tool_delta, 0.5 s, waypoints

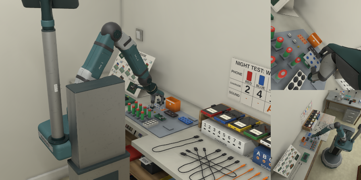R 134 866 1845, 4 100 -3, 73 0 69, 22, tips 16 21 106, 17 72 108, 6 44 66. Base. Camera 960, 0 38 93, 100 0 0

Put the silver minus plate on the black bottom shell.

R501500501499499500497t500502499i500497499m500500500 B645500498
